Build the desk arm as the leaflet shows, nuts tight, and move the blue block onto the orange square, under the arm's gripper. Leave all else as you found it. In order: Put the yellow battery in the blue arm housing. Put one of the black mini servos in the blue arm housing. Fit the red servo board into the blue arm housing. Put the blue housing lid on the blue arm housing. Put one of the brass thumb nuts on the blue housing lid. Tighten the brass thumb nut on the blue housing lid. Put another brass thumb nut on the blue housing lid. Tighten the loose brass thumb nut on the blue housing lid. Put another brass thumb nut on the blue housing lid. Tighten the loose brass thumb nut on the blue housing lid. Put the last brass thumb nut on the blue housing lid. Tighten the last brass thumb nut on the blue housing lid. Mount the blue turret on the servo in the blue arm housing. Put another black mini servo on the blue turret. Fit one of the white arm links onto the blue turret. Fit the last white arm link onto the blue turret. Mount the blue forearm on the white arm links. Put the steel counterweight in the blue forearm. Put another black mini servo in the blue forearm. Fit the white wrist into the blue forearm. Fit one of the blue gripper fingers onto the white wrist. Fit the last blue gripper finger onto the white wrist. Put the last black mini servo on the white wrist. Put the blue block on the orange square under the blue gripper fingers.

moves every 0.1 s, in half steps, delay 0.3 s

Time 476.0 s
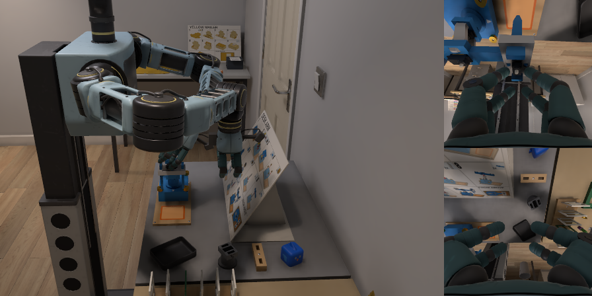C526 R510639484500600500507500400033t519475609i519525609m481525610r481475609e475574417 L464648522442582499507504400023t519518631i519479631m481486630r481515630e489596599

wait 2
Rt500498503i500502503m500502502r500498503
Rt500489513i500511513m500511512r500489513
Rt500476520i500526521m500526520r500475521
Rt500468518i500534518m500535518r500466518
Rt500471509i500530510m500530510r500470510
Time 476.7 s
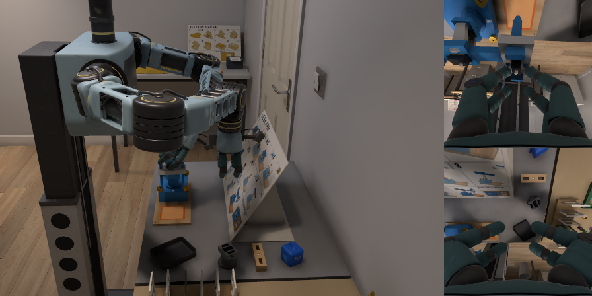C526 R510639484500600500507500400036t519474611i519526611m481526611r481474611e475574417 L464648522442582499507504400021t519519631i519481631m481481631r481519631e489596599

Ri500516504m500516504r500483504
Rt500492500i500509500m500509500r500491500
Ri500504500m500504500
hold
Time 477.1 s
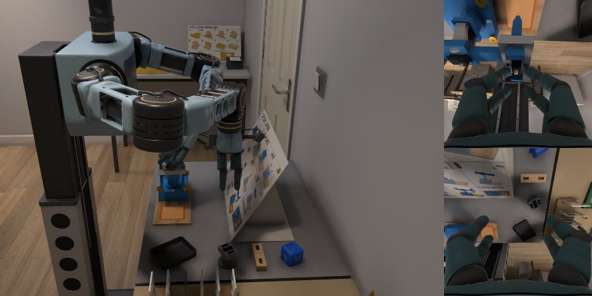C526 R510639484500600500507500400105t519438631i519560631m481560631r481440631e475574417 L464648522442582499507504400021t519519631i519481631m481481631r481519631e489596599

R508508497500520506500t500512500i500488500m500488500r500512500 L499484510500500498500
R525526488501554516500i500488500r500512500 L503458520500500494500
R541546479504588524500t500511500i500489500m500489500r500511500 L513448551501500486500
R552560473508610531500t500510499i500490499m500490499r500510499 L524462590499500478500
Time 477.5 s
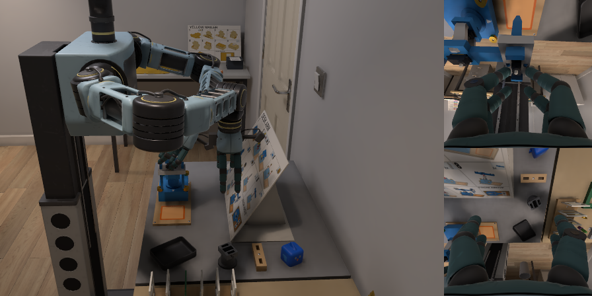C526 R510639484500600500507500400112t519434631i519566631m481566631r481435631e475574417 L464648522442582499507504400021t519519631i519481631m481481631r481519631e489596599

R556566470514620531500t500511500i500490500m500489500r500511500 L534486624500500470500
R558568468518624529500t500510500i500490500m500490500r500510500 L539506645500500466500
R556568466524626526500t500503500i500494500r500506500e487528489 L540516655502500464500
R556568464529626522500t500503500r500503500e477530482 L540520655502500464500e419468637
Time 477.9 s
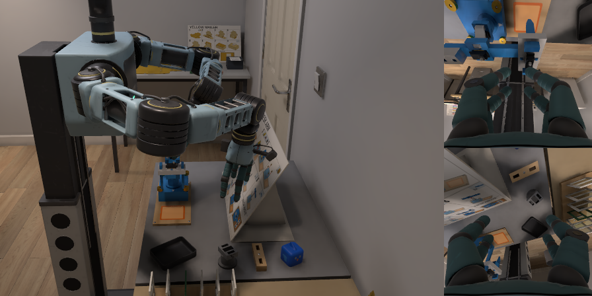C526 R517647481485599508456501410081t519452631i519549631m481549631r481451631e477578419 L467642533451587499508503400021t519519631i519481631m481481631r481519631e488590610

R555568461533626516500t500503500i500497500m500496500r500504500e469530478 L540524655502500464500e403470632
R555570461535626510500t500507500i500491500m500491500r500509500 L542526655502502464500
R554570463536626504500t500502500i500497500m500497500r500503500 L539540647502502464500
R552570463536626498500t500498500i500501500m500502500r500498500 L535564637504502462500
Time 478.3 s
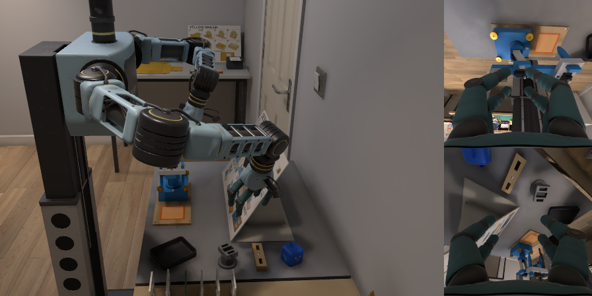C526 R526658476485594532409500458069t519458631i519543631m481542631r481458631e474583417 L474645557469595498509501400021t519519631i519481631m481481631r481519631e476586632

R552568463537626492500t500497500 L525590608504500464500
R552568465535628486500 L515610575504500466500
R546562469529616484500 L505602542502500472500
R536548474523592483500 L501570520
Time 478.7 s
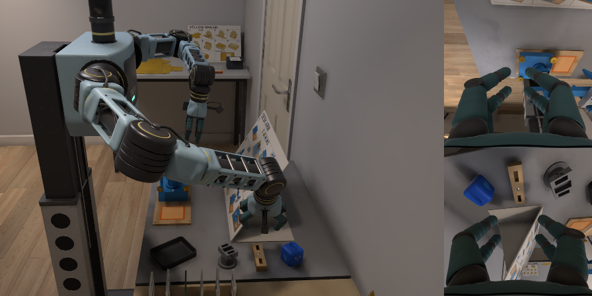C526 R535669471512586550403500523066t519459631i519541631m481541631r481459631e467588412 L481653578488599499509500400021t519519631i519481631m481481631r481519631e458585647

R525534484517570483500
R518526493513554485500
R516524499511548485500
R514520499511542487500
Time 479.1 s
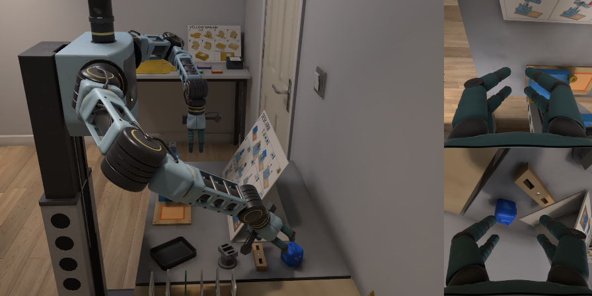C526 R543678466545577545430500571067t519458631i519542631m481542631r481458631e464590411 L482666583499600500509500400021t519519631i519481631m481481631r481519631e453589650

R510510495507532488500
R507502492505518492500
hold
hold
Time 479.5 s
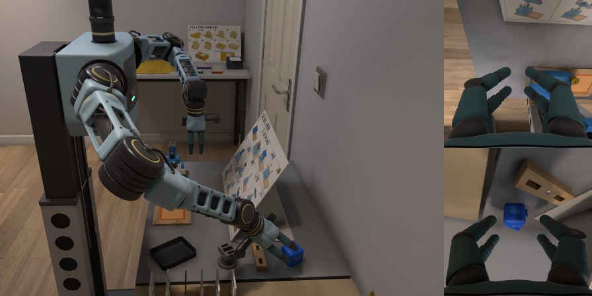C526 R545682465559572536448499586067t519458631i519542631m481542631r481458631e461597411 L482666583500600500509500400021t519519631i519481631m481481631r481519631e453589650

hold
hold
R498498502
hold
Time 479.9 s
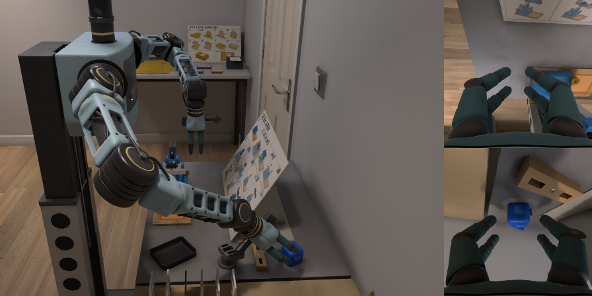C526 R546682464562571535451500587067t519458631i519542631m481542631r481458631e460598411 L482666583500600500509500400021t519519631i519481631m481481631r481519631e453589650

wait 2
R513522511500506500500t500502500i500498500m500498500r500502500
R529542522500512500500t500505500i500496500m500496500r500505500
R540556529500512500500
R540554527t500505500i500496500m500495500r500505500
R529536518t500505500i500495500m500495500r500505500
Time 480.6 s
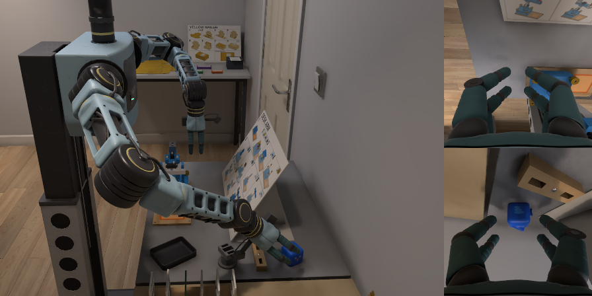C526 R548684466562571534453500588064t519460631i519541631m481541631r481459631e461601413 L482666583500600500509500400021t519519631i519481631m481481631r481519631e453589650

R515520509t500505500m500495500r500505500
Rt500505500i500495500m500495500r500505500
Rt500505500i500495500m500495500r500505500
Rt500505500i500495500m500495500r500505500
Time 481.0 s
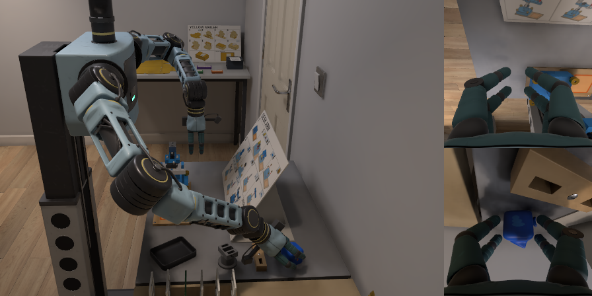C526 R553691469563571532456500590053t519466631i519536631m481535631r481465631e465608418 L482666583500600500509500400021t519519631i519481631m481481631r481519631e453589650

Rt500505500i500495500m500495500r500505500
Rt500500499i500499500m500500499r500505500
Rt500504499i500493499m500493499r500506499
Rt500510497i500484496m500484496r500514496
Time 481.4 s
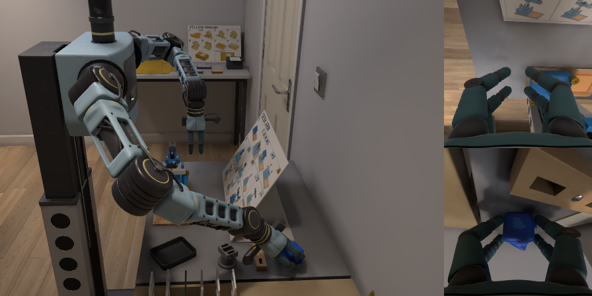C526 R553692469563571531456500590046t519470631i519532632m481532632r481470631e465608419 L482666583500600500509500400021t519519631i519481631m481481631r481519631e453589650

Rt500516496i500475493m500475493r500522493
Rt500516496i500475493m500475493r500523493
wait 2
R498470500 L497486518
R498446500 L495478540
R496444500 L493488576500500498500
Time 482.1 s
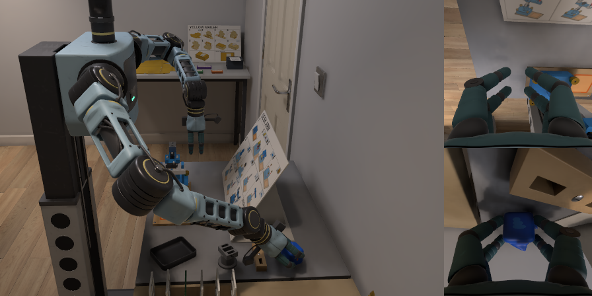C526 R553692469563571531456500590043t519472631i519531631m481531631r481472631e465608419 L482666583500600500509500400021t519519631i519481631m481481631r481519631e453589650

R496462502 L490508598
L491516584
hold
hold
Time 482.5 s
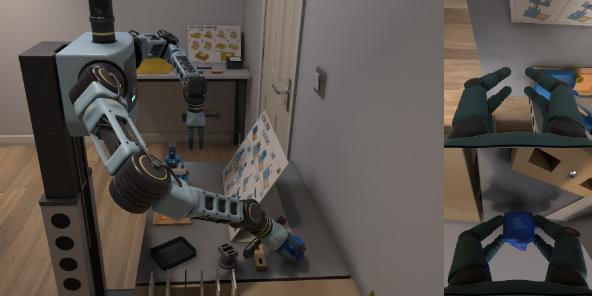C526 R553685469563571531456500590043t519472631i519531631m481531631r481472631e465605416 L482664589500600500509500400021t519519631i519481631m481481631r481519631e447587652

L500502506
hold
hold
B499500500
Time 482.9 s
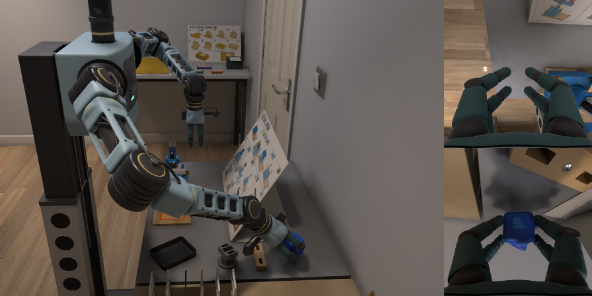C526 R553684469563571531456500590043t519472631i519531631m481531631r481472631e464604416 L481666598500600500509499400021t519519631i519481631m481481631r481519631e437585655

B492500500
B482499500
B477499500
B483499500
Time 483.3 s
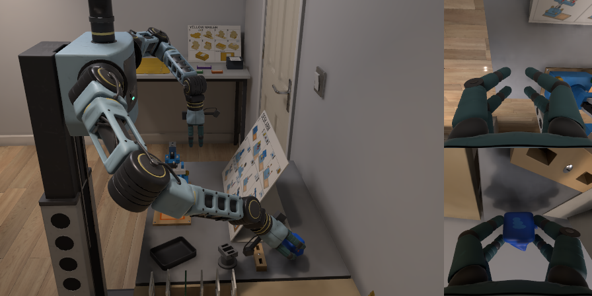C526 R553684469563571531456500590043t519472631i519531631m481531631r481472631e464604416 L481667598500600500509500400021t519519631i519481631m481481631r481519631e437585655

hold
hold
hold
hold
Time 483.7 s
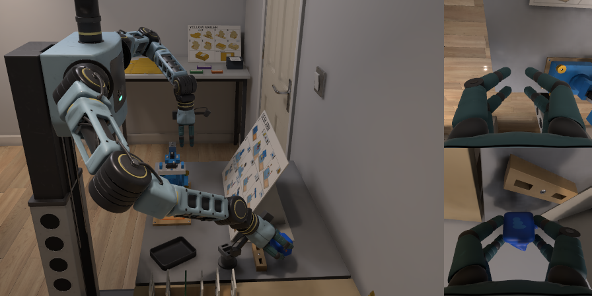C526 R544683468564570531456500590043t519472631i519531631m481531631r481472631e457604415 L472666597501600500509500400021t519519631i519481631m481481631r481519631e430585655

hold
hold
hold
hold
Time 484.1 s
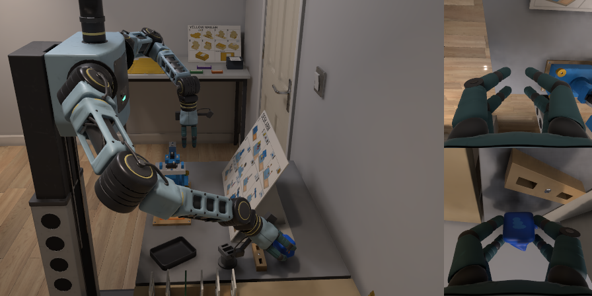C526 R546684468563571531456500590043t519472631i519531631m481531631r481472631e457604415 L474667597500600500509500400021t519519631i519481631m481481631r481519631e430585655

L502500500
hold
hold
hold
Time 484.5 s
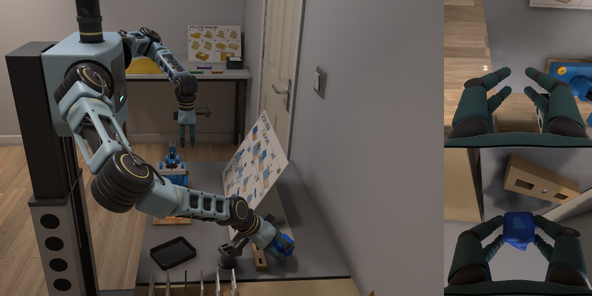C526 R546684468563571531456500590043t519472631i519531631m481531631r481472631e457604415 L474667597500600500509500400021t519519631i519481631m481481631r481519631e430585655

hold
R486468499500488500500
R468438500500476500500
R432420500500464500500
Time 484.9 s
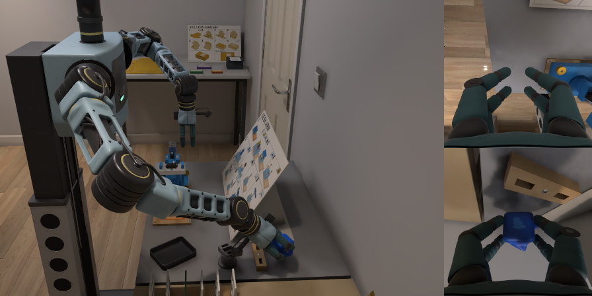C526 R546684468563571531456500590043t519472631i519531631m481531631r481472631e457604415 L474666597500600500509500400021t519519631i519481631m481481631r481519631e430585655

R396424499500456500500
R368440501500452500500
R351454506502448500500
R346468520502448500500
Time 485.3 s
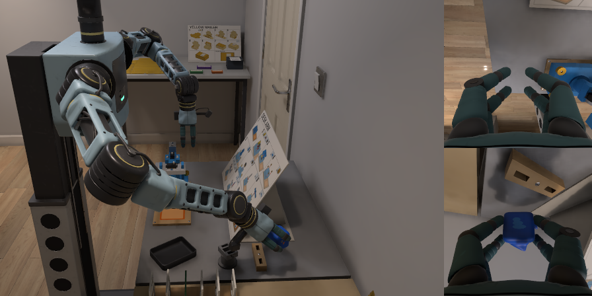C526 R538674468558571540443500582043t519472631i519531631m481531631r481472631e453594409 L474666597500600500509500400021t519519631i519481631m481481631r481519631e430585655

R347478536502446500500
R354490557502446500500
R361500573502446502500
R368508588502446502500
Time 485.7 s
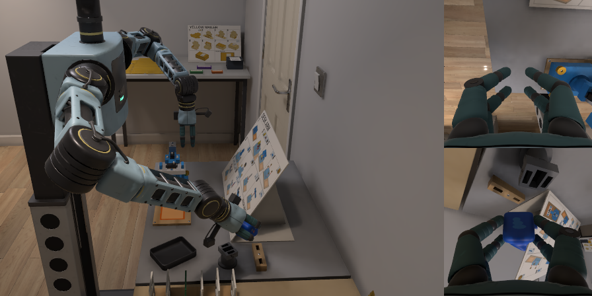C526 R518669469547571552426501567043t519472631i519531631m481531631r481472631e443587404 L474666597500600500509500400021t519519631i519481631m481481631r481519631e430585655

R373514598502446502500
R377518602502446500500
R379522604502446500500
R383534601500446500500e555534518
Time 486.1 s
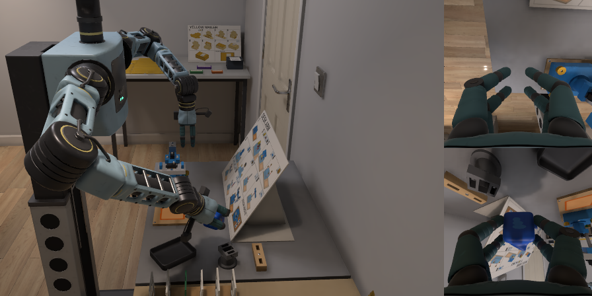C526 R495669482529571564409500541043t519472631i519531631m481531631r481472631e436585402 L474666597500600500509500400021t519519631i519481631m481481631r481519631e430585655

R390548595500446500500e572542527
R413570575500450502500
R438586556500456502500
R462572554500468502500
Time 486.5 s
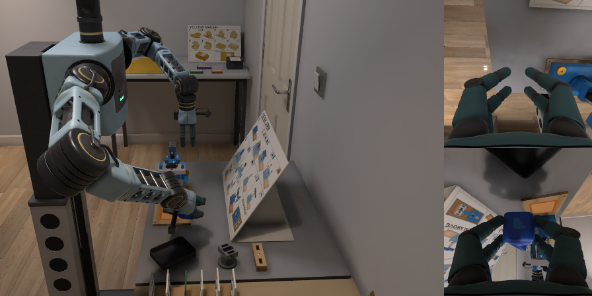C526 R477674498509571570401500513043t519472631i519531631m481531631r481472631e443590405 L474666597500600500509500400021t519519631i519481631m481481631r481519631e430585655

R476546561
R485520571
R489508577
R491504580
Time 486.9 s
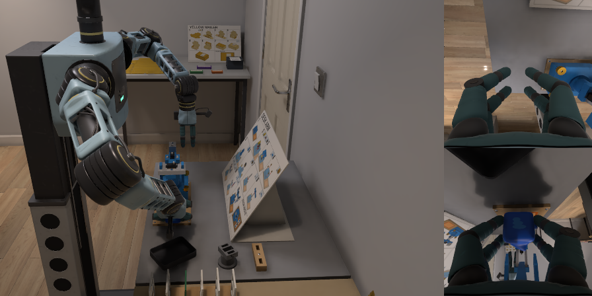C526 R469686507495570571400499493043t519472631i519531631m481531631r481472631e455598411 L474666597500600500509500400021t519519631i519481631m481481631r481519631e430585655

R493502576
R494500554
R498498532
hold
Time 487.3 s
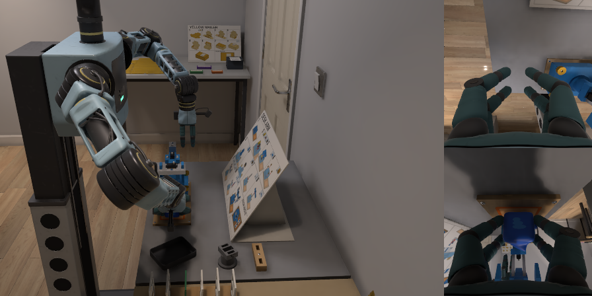C526 R467687519493571570400499492043t519472631i519531631m481531631r481472631e460606418 L474666597500600500509500400021t519519631i519481631m481481631r481519631e430585655

hold
hold
hold
hold
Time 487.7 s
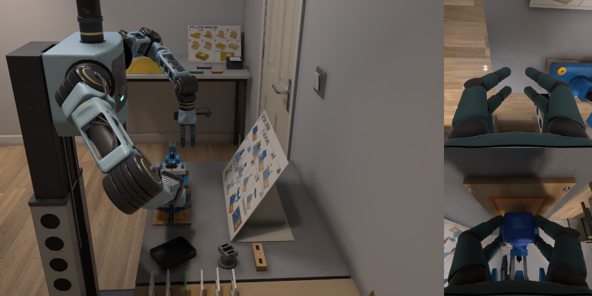C526 R467687523494571570400499492043t519472631i519531631m481531631r481472631e461609420 L474666597500600500509500400021t519519631i519481631m481481631r481519631e430585655

R498502496
R498504494
R499508490
R499510492
R498514494
R498512498
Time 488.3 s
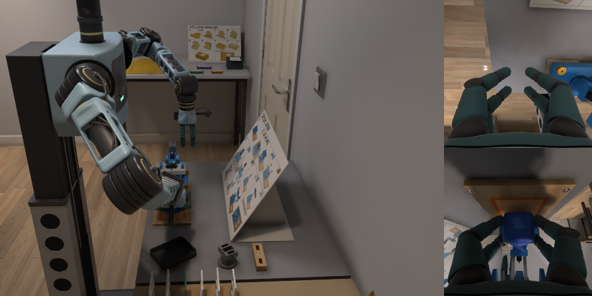C526 R467688523494571570400499493043t519472631i519531631m481531631r481472631e461608420 L474666597500600500509500400021t519519631i519481631m481481631r481519631e430585655

hold
hold
R498502498
hold
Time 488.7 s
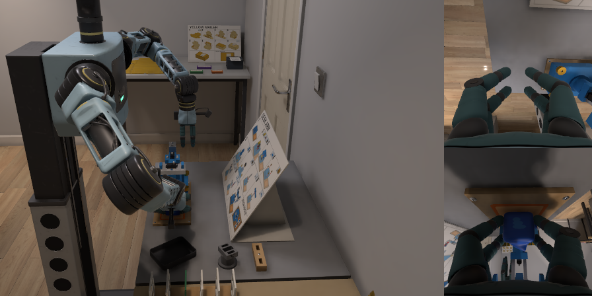C526 R467689522494571571400499492043t519472631i519531631m481531631r481472631e461609420 L474666597500600500509500400021t519519631i519481631m481481631r481519631e430585655

hold
R498500500
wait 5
Rt500510498i500484496m500484496r500515496
Rt500502499i500496499m500496499r500504499
Rt500498500i500502500m500502500r500498500
Rt500496500i500503500m500503500r500496500
Rt500493500i500506500m500506500r500492500
Rt500491500i500508500m500508500r500491500
Rt500494500i500505500m500505500r500493500
Ri500502500m500502500r500497500
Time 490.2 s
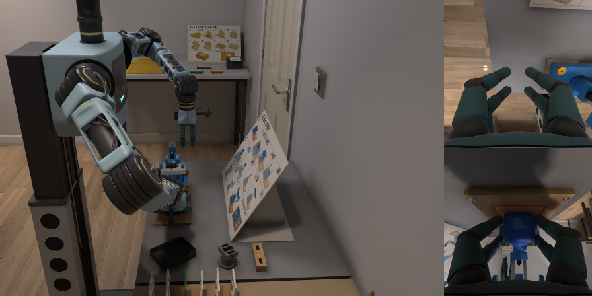C526 R467690522494571570400499493049t519468630i519533631m481534631r481469631e461609420 L474666597500600500509500400021t519519631i519481631m481481631r481519631e430585655

hold
hold
R500476476t500500501 L497486516
R501454452 L496476538
R503430422 L491488572
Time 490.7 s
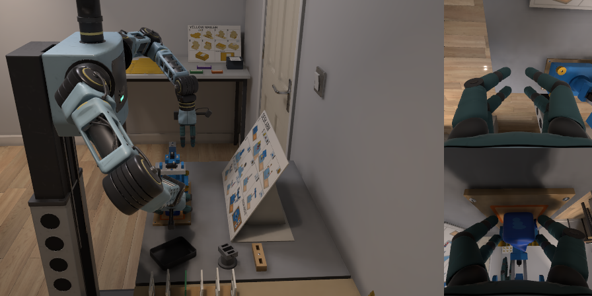C526 R467690522494571571400499493061t519461630i519539631m481539631r481462631e461609420 L474666597500600500509500400021t519519631i519481631m481481631r481519631e430585655

R504422404 L490506594
R505426388500500500500 L489516581
R508438378 L493512552
R511454368
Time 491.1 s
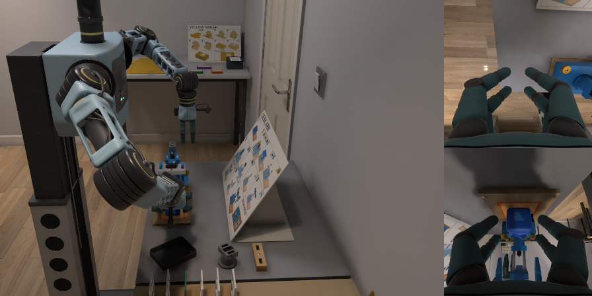C526 R468681512494571570400499493061t519461631i519539631m481539631r481462631e456599412 L473665606500600499509499400021t519519631i519481631m481481631r481519631e421583656

R511468362
R511478366
R508486380
R506490414
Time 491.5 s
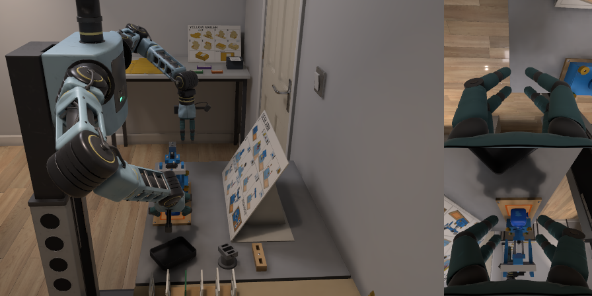C526 R469673492495571570400499493061t519461631i519539631m481539631r481462631e439587403 L472666612500600499509499400021t519519631i519481631m481481631r481519631e417582656

hold
hold
hold
hold
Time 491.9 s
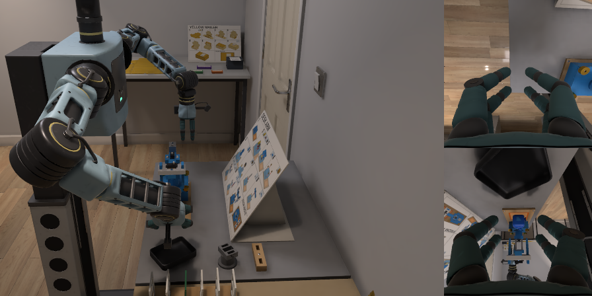C526 R470671477494571570400499493061t519461631i519539631m481539631r481462631e430582401 L472666612500600500509500400021t519519631i519481631m481481631r481519631e417582656

hold
hold
hold
L498500498
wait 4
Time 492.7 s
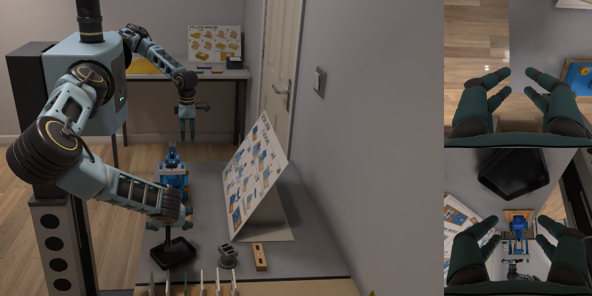C526 R471671476494571570400499493061t519461631i519539631m481539631r481462631e429582401 L473666612500600500509500400021t519519631i519481631m481481631r481519631e417582656

hold
hold
hold
hold
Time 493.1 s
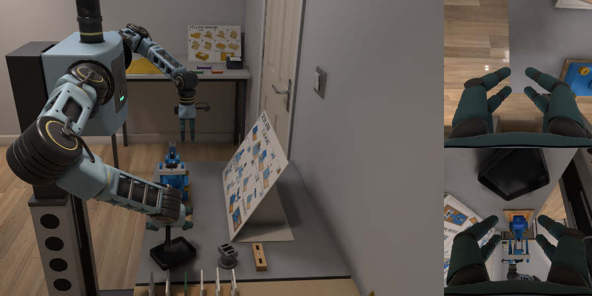C526 R471671476494571570400499493061t519461631i519539631m481539631r481462631e429582401 L473666612500600500509500400021t519519631i519481631m481481631r481519631e417582656

hold
hold
hold
hold
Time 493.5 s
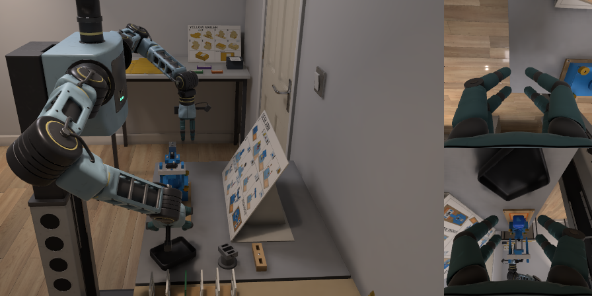C526 R471671476494571570400499493061t519461631i519539631m481539631r481462631e429582401 L473666612500600500509500400021t519519631i519481631m481481631r481519631e417582656

done
